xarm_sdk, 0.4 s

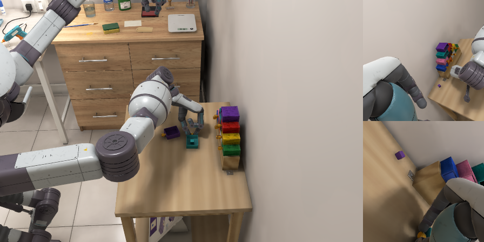R 826 164 822, 2 -46 -89, 98 -15 10, 2, tips 21 42 153, 24 74 155, 8 54 93. L 684 471 1209, 0 0 -100, -81 59 0, 12, tips 21 -36 153, 23 -81 155, 9 -54 93. Base. Camera 744 -831 1834, 3 72 -69, 100 -5 -1
right.set_servo_cartesian([826.0, 163.7, 821.9, 173.7, 26.5, 78.3])
right.set_gripper_position(13)
right.move_thumb(20.5, 41.8, 153.1)
right.move_index(24.2, 73.8, 155.4)
right.move_middle(8.2, 54.2, 92.6)
left.set_servo_cartesian([683.9, 471.5, 1208.9, -179.9, 0.2, -125.9])
left.set_gripper_position(84)
left.move_thumb(21.1, -35.5, 153.2)
left.move_index(23.0, -80.8, 154.8)
left.move_middle(8.8, -54.4, 92.9)
base.move(0.0, 0.0, 0.0)

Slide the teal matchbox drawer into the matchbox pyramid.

right.set_servo_cartesian([825.9, 162.6, 824.5, 173.6, 26.5, 78.3])
right.set_gripper_position(0)
right.move_thumb(22.5, 54.9, 148.9)
right.move_index(26.4, 58.9, 150.1)
right.move_middle(8.2, 54.3, 87.1)
left.set_servo_cartesian([684.5, 471.6, 1208.5, -180.0, 0.2, -125.9])
left.set_gripper_position(82)
left.move_index(22.6, -81.3, 154.7)
left.move_middle(8.1, -54.3, 92.3)
base.move(0.0, 0.1, 0.0)
